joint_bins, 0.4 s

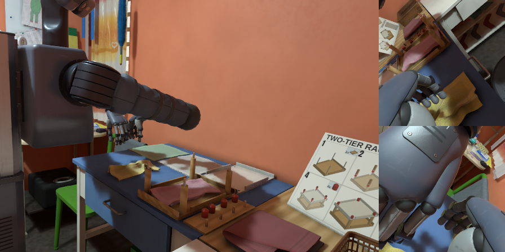R joints 73 4 -80 84 80 -60 -14, 457 174 133, 0 0 -100, 1 100 0, 50, tips 15 14 124, 21 79 125, 4 79 125, -13 79 121, -27 82 109. L joints 61 71 -71 130 99 -58 -39, 349 175 132, 0 0 -100, 1 100 0, 50, tips 15 -14 124, 21 -79 125, 4 -79 125, -13 -80 122, -28 -82 109. Torso joints 673. Base. Camera -247 -877 432, 70 69 -18, 71 -70 7

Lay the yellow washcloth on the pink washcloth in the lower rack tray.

124 130 130 125 136 128 111 133 128 128 128 128 128 128 128 128 128 128 128 128 128 128 128 126 124 126 128 122 130 132 131 128 127 128 128 128 128 128 129 128 128 129 128 128 128 128 128 128 128 128
